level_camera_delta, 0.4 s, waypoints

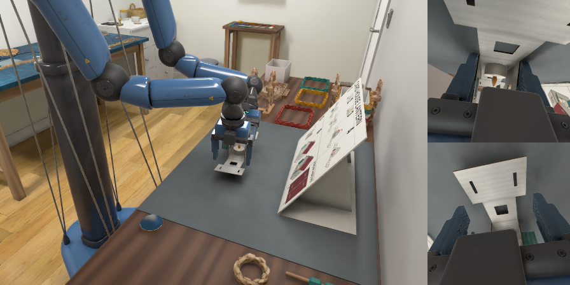R 66 511 798, 3 99 10, -96 0 28, 92. L 110 549 953, -19 71 -68, 96 0 -27, 58. Base. Camera 568, 1 50 87, 100 -2 0

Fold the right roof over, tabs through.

R485494442519498495460 L500501500500500500499 B500500500
